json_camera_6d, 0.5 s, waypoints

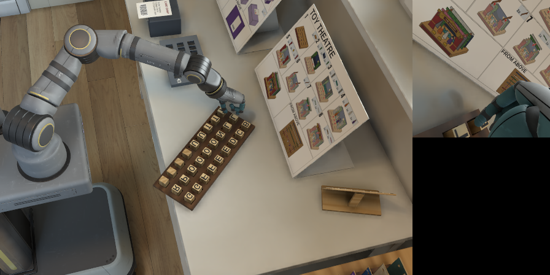R 77 -80 1476, -4 54 84, 99 11 -3, 14, tips 13 21 105, 13 58 105, 5 37 62. Base. Camera 1255, 3 -54 -84
{"arm": {"position": [0.077, -0.080, 1.476], "rotation": [0.109, -0.832, 0.545, 0.993, 0.111, -0.029], "gripper": 0.014, "thumb": [0.013, 0.021, 0.105], "index": [0.013, 0.058, 0.105], "middle": [0.005, 0.037, 0.062]}, "base": [0.000, 0.000, 0.000]}

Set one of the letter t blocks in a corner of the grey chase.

{"arm": {"position": [0.049, -0.096, 1.498], "rotation": [0.497, -0.719, 0.485, 0.867, 0.432, -0.248], "gripper": 0.014, "thumb": [0.012, 0.021, 0.105], "index": [0.012, 0.058, 0.105], "middle": [0.005, 0.037, 0.062]}, "base": [0.000, 0.000, 0.000]}
